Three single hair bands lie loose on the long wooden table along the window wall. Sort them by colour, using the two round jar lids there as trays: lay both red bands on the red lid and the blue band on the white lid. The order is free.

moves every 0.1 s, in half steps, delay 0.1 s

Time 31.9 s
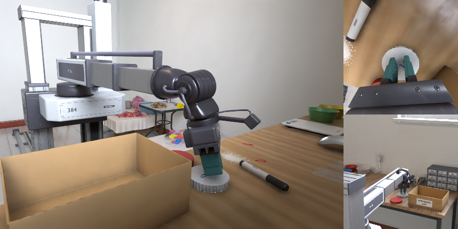C513 R527556365526596493477500403019e497509386

R506504494503500506500
R506504494501500507500
R506502494501500507500
hold
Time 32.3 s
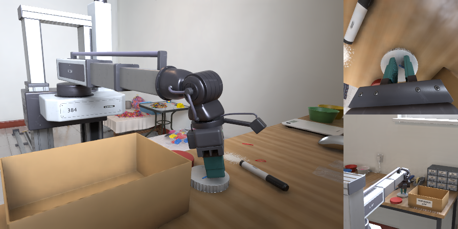C513 R528556364521598495477500403019e501509384

hold
hold
R500500500500500500490
hold
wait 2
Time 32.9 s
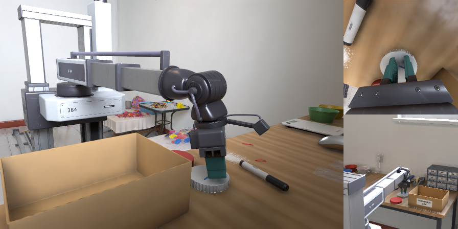C513 R528556363520598495477500403013e501509384

hold
hold
R500502500502500501500
R500504500502500508500
R500504500503500515500
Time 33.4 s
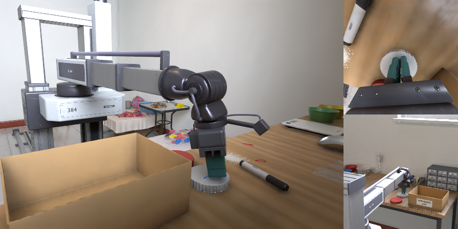C513 R528556363520598496477500403007e501509383

R501504498504500518500
R500504500504500518500
R500504500502500513500
hold
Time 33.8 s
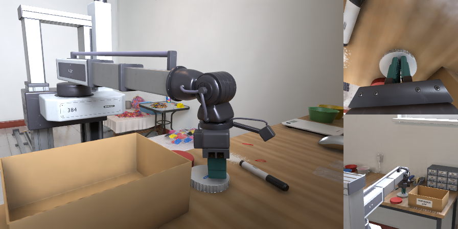C513 R528557363509600498477500403007e506509382

hold
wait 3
R500502500
hold
hold
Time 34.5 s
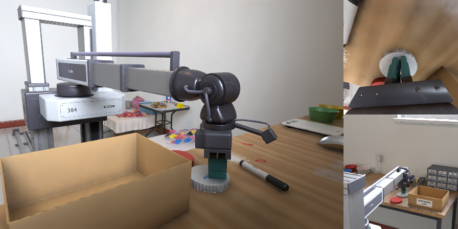C513 R528558363507600498477500403007e507509382

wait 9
R500500500500500500506
hold
hold
hold
R500500500500500500506
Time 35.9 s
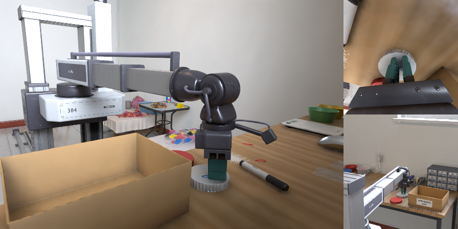C513 R528558363507600498477500403012e507509382

hold
R500500500500500500508
hold
R500500500500500500510
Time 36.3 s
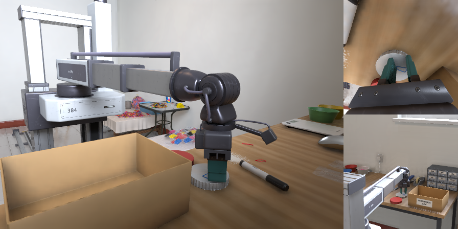C513 R528558363506600499477500403026e507509382

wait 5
R500500500500500500492
hold
hold
hold
hold
